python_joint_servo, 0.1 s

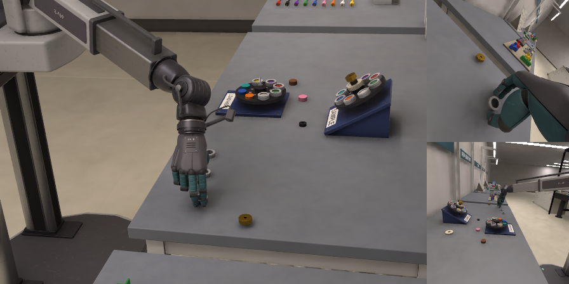R joints 37 77 202 -32 -54 59, 611 -508 17, 0 0 -100, 14 -99 0, 39, tips 15 21 122, 24 74 123, 6 74 123, -8 32 78, -18 32 70. Torso joints 708. Base. Camera 969 -1817 831, -21 87 -45, 98 20 -7
arm.servo_j([0.644, 1.347, 0.202, -0.560, -0.939, 1.028])
arm.gripper.move(0.039)
arm.move_thumb(0.015, 0.021, 0.122)
arm.move_index(0.024, 0.074, 0.123)
arm.move_middle(0.006, 0.074, 0.123)
arm.move_ring(-0.008, 0.032, 0.078)
arm.move_little(-0.018, 0.032, 0.070)
torso.move(0.708)
base.move(0.000, 0.000, 0.000)

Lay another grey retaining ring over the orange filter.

arm.gripper.move(0.035)
arm.move_thumb(0.015, 0.024, 0.122)
arm.move_index(0.024, 0.072, 0.123)
arm.move_middle(0.006, 0.070, 0.123)
arm.move_ring(-0.008, 0.032, 0.077)
arm.move_little(-0.018, 0.032, 0.071)
